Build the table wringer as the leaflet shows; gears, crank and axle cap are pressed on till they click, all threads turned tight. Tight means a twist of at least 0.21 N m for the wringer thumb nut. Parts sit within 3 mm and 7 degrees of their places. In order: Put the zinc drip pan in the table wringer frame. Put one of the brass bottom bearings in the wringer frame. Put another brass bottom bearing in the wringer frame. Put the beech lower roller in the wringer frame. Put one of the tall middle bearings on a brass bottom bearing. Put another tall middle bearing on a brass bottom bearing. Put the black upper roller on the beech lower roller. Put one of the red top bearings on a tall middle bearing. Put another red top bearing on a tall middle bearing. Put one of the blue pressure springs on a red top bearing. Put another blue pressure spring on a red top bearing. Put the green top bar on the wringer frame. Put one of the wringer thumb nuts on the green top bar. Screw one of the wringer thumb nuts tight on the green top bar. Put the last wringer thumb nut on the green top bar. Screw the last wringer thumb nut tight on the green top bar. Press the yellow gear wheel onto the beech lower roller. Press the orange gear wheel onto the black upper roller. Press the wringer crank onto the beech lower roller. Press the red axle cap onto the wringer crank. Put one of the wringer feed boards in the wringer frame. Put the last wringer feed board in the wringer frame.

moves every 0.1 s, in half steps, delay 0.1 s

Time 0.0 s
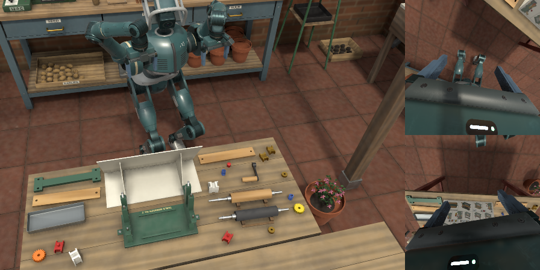C547 R445750574500600500586499551110e390727615 L526750604500600499414500450110e529724674

hold
R498500500
R492498497498504500500
R482496494496512500500
R471492489494520499500
R459490486492526497500
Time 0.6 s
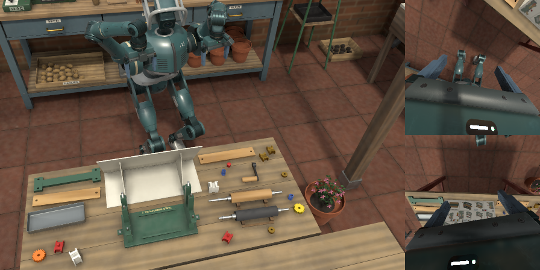C547 R443750574500600499588500547110e389727616 L526750604500600499414500450110e529724674

R447488483490534497500e469498525
R433488482488540497500e463498533
R421488480488546495500e457504534
R412490480487552493500e450510535
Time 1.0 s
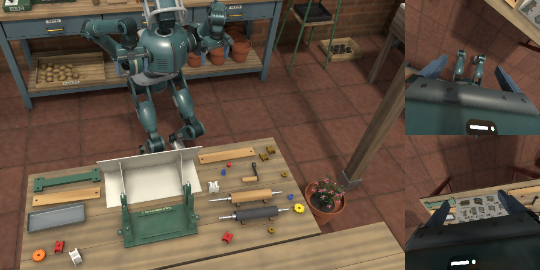C547 R432748571501600492597501525110e383727621 L526750604500600499413500450110e529724674

R401492481487558491500e446514539
R391498484487564489500e442518543
R385506487489566487500e438526542
R381514489490568483500e438534542
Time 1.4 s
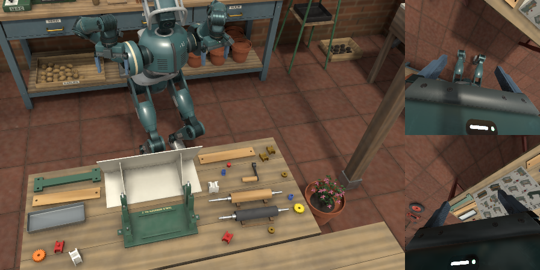C547 R412746567503598482599494484110e372730629 L526750604500600499414500450110e529724674

R378522492492568481500e438540540
R380534495494570481500e440546538
R384546495496570480500e440552535
R392558494498568478500
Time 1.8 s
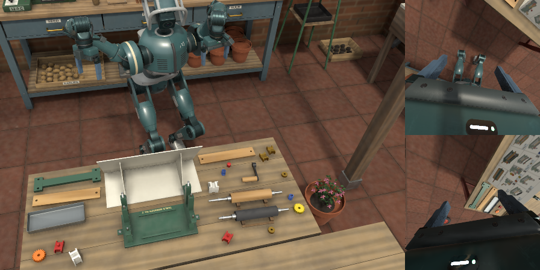C547 R387751565505597474577480440110e358738637 L526750604500600499414500450110e529724673

R404568495500564476500
R418578494502562476500
R431582491504558476500e461568510
R445586487506554478500e466572501
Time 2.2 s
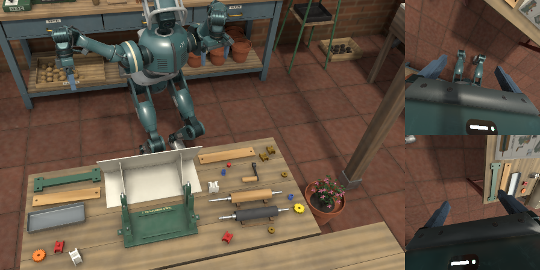C547 R366765564509595471536470412110e347751643 L526750604500600499414500450110e529724674

R462586482506550478500e470572495
R478584482506546480500e477566492
R490580479508542483500e483562488
R500576476507538485500e490554483
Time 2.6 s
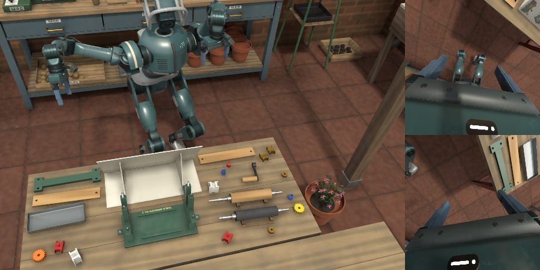C547 R358783560513595471497471404110e341766642 L526750604500600499414500450110e529724674

R510568475506534484500e492552479
R518560476505530486500e496546476
R523552474505526490500e498542478
R524544476505524492500e500538478
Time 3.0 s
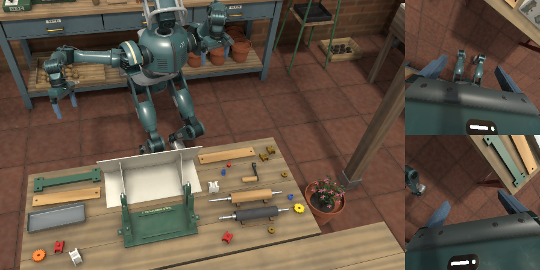C547 R360798555517594472470477407110e339777638 L526750604500600499414500450110e529724673

R526534478503520492500e502530480
R526530480503516494500e504524478
R524524482500512496500e504518482
R522516484500510496500e504514484
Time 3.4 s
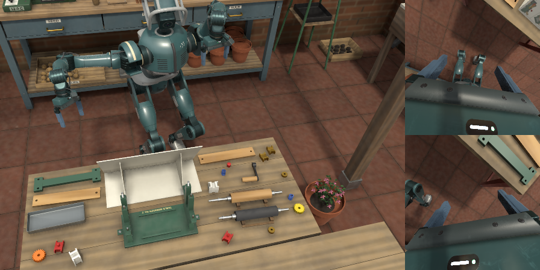C547 R364805551517594472456481412110e339784634 L526750604500600499414500450110e529724674

R515512489500508496500e503508488
R511508493500506498500e503504490
R506504497e500504496
hold
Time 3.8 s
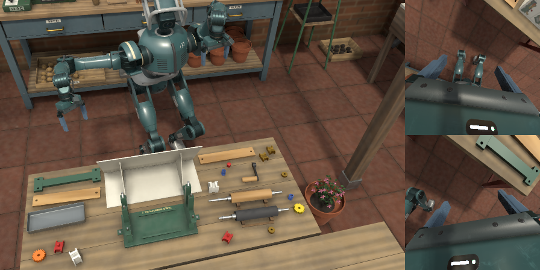C547 R369809548517594471449483415110e340786631 L526750604501600499414500450110e529725673

R500500500
hold
hold
hold
R500494500 L500494500
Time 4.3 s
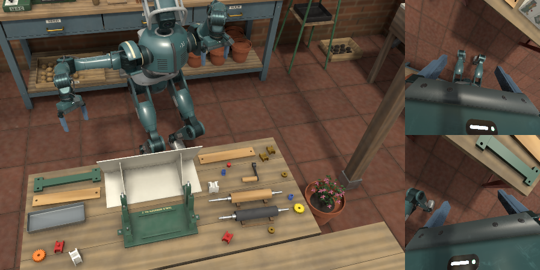C547 R369809548517594470449483416110e340787631 L526750604500600499414500450110e529724674

R500482500e500484500 L500482500e500484500
R500470500e500468500 L500470500e500466500
R500458500e500456500 L500458500e500456500
R500450500e500456498 L500450500e498458496
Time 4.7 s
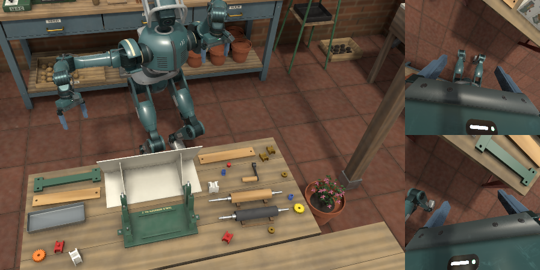C547 R369804548517594470449483416110e340783631 L526746604501600499414500450110e529721673

R500448500e500456496 L500448500e497460494
R500452500e500458498 L500452500e498460496
R500458500e500458500 L500458500e500458500
R500458500e500458500 L500458500e500456500
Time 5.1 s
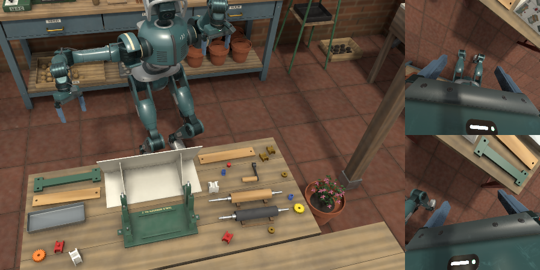C547 R369794548517594470449483416110e340774630 L526735604501600499413500450110e528712673

R500458500e500458500 L500458500e500458500
R500460500e500458500 L500460500e500458500
R500462500e500458500 L500460500e500458500
R500460500e500458500 L500458500e500458500
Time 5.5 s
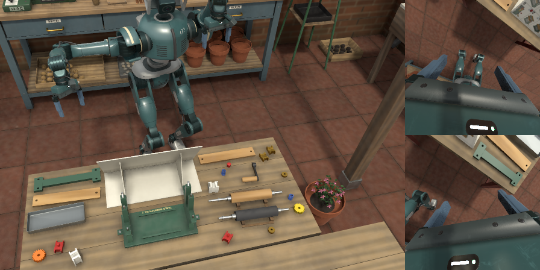C547 R369785548517594470449483416110e340765630 L526726604500600499414500450110e528703673

R500458500e500458500 L500458500e502458500
R500458500e500458500 L500460500e502458500
R500460500e500458500 L500460500e500458500
R500460500e500458500 L500460500e500458500
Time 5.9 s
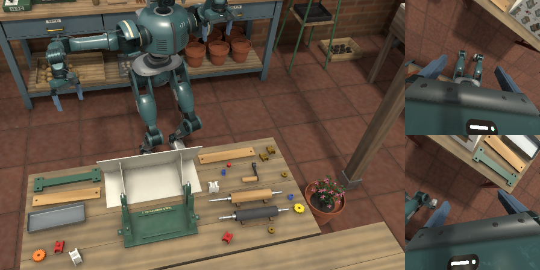C547 R369776548517594470449483416110e340757630 L526718604501600499414500450110e529695673

R500460500e500458500 L500460500e500458500
R500464500e500458502 L500464500e502456502
R500476500e497464506 L500474500e503460506
R500488500e500480504 L500488500e504476504
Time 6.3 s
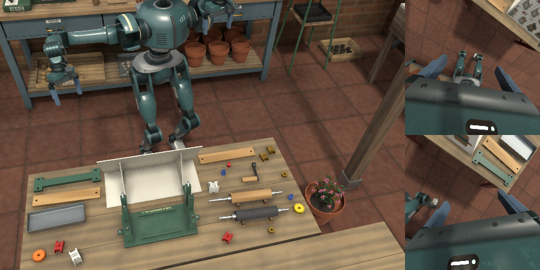C547 R369768548517594470449483416110e340748630 L526710604500600499414500450110e529686673

hold
hold
hold
hold
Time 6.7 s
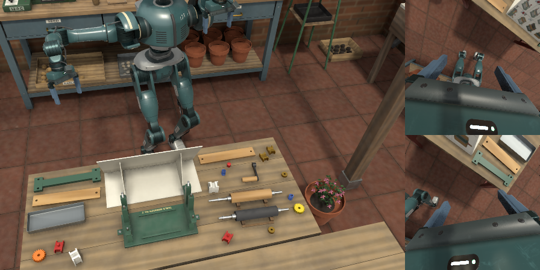C547 R369768548517594470449483416110e340745631 L526709604500600499414500450110e529683674

hold
B503498499
B509495497
B516491494
B524486491
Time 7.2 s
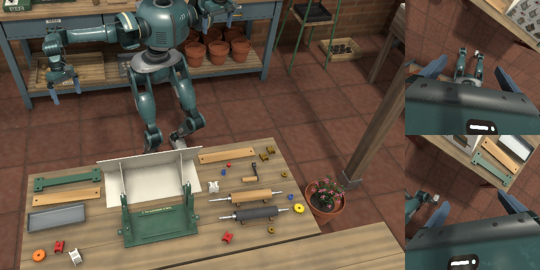C547 R368767546517594470449482416110e340745630 L525709602501600499413500450110e529683672

B531482489
B538478486
B543474484
B548471482
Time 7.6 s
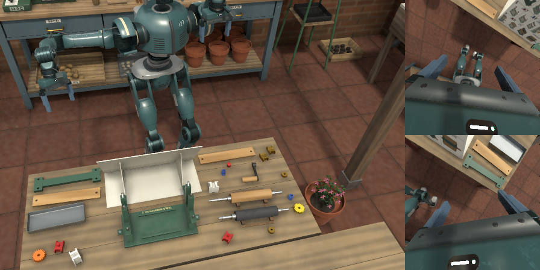C547 R363767533516594470446482418110e338745619 L522709583500600499412500453110e528683655

B553469481
B556466479
B559464478
B561463477
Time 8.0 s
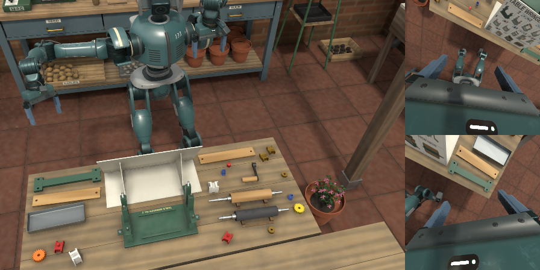C547 R353767512514594469441483421110e333745601 L515709553500600499409500459110e525683626

B562463477
B562463477
B561463477
B560464478
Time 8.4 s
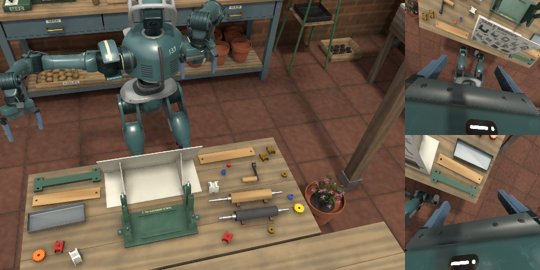C547 R340767489512594468436483425110e326745579 L504709519500600499406500465110e520683591

B557466479
B554468480
B549471482
B544474484
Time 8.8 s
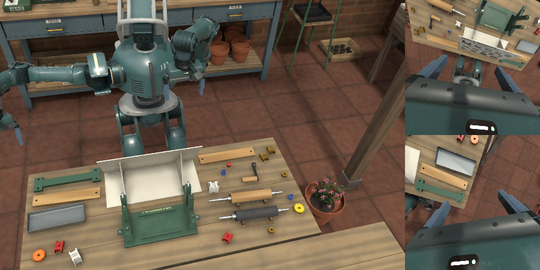C547 R327767469510594467431483429110e319745559 L493709488500600499404500471110e512683559

B538477486
B532481488
B526485490
B519489493
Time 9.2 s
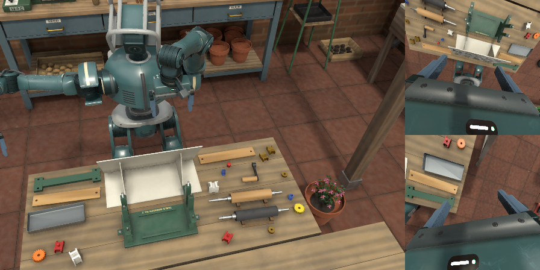C547 R318768456509594467429483432110e312745545 L484709469500600499403500475110e506683537

B511494496
hold
hold
hold
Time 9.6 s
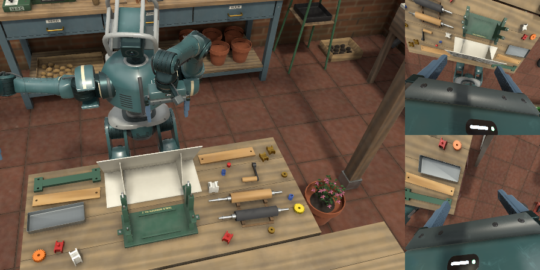C547 R315768453508594467428483433110e311745541 L482709464500600499403500476110e504683530

hold
hold
hold
hold
R516518498502490502500 L508500519502492502500
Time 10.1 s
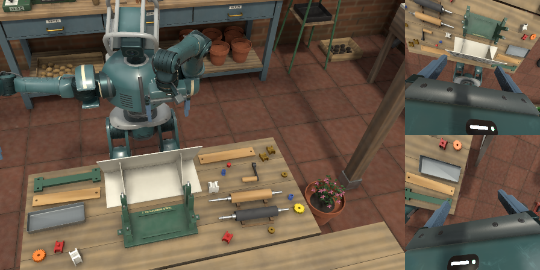C547 R316767453508594467428483433110e311745541 L482709465500600499403500476110e504683530

R533538495506480505500 L520500540506484505500e549488529
R555562491507468509500 L536498568509474509500e582488544
R571578489509458511500 L544500587511466511500e603496554
R584592486513450511500 L551502599513460513500e615506563
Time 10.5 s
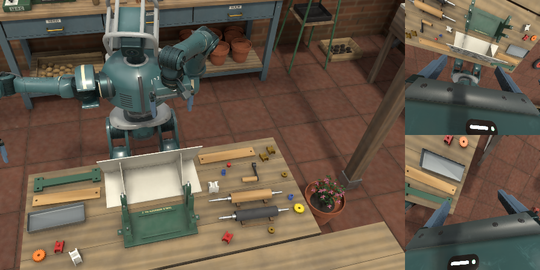C547 R322775452509595471438483423110e311745540 L486709472497600503406498465110e513681536

R586596486513448511500 L557508602515458513500e618520566
R586598486513448511500 L565524595517456514500e616534565
R586598486513448513500 L573544581517456514500e615552561
R586598484513448513500 L577564560515460511500e610570547
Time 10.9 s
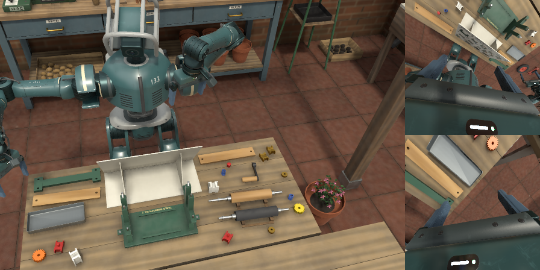C547 R339795449509598484472487405110e312746531 L497711493485599509421494439110e538684550

R584596484513448511500 L577582535513464511500
R578592485511450511500 L573592515511470509500
R570582487509456511500 L568596502509472509500e566576520
R553562491507466509500 L567598496509474507500
